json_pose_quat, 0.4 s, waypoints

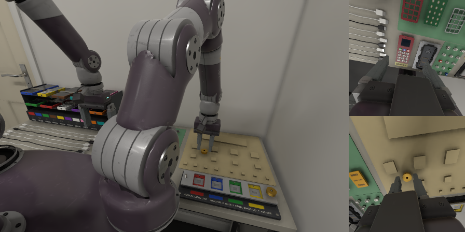R 436 -290 33, 0 1 -100, -3 -100 -1, 34. L 332 92 143, 0 0 -100, 0 -100 0, 94. Base. Camera -128 -286 438, 88 19 -44, 22 -98 1
{"right": {"position": [0.436, -0.290, 0.033], "rotation": [0.003, -1.000, 0.015, 0.000], "gripper": 0.034}, "left": {"position": [0.332, 0.092, 0.143], "rotation": [0.000, -1.000, 0.000, 0.001], "gripper": 0.094}, "base": [0.000, 0.000, 0.000]}

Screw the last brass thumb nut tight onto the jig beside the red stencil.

{"right": {"position": [0.436, -0.290, 0.019], "rotation": [0.003, -1.000, 0.013, 0.000]}}
